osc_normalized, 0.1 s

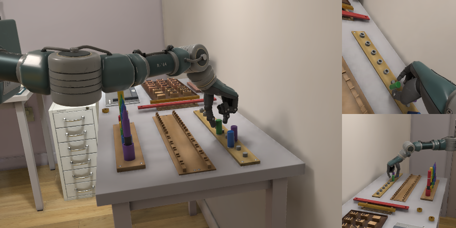R 690 -37 849, 0 0 -100, 84 54 0, 16, tips 15 25 124, 15 69 126, 6 43 74, -10 40 66, -21 39 59. Base. Camera 526 -985 1177, 3 95 -30, 100 -5 -7

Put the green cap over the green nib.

[0.000, 0.000, 0.000, 0.000, 0.000, 0.000, 0.78, 0.000, 0.013, -0.006, 0.000, -0.013, 0.000, 0.000, 0.000, 0.000, 0.000, 0.000, 0.000, 0.000, 0.000, 0.000, 0.000, 0.000, 0.000]
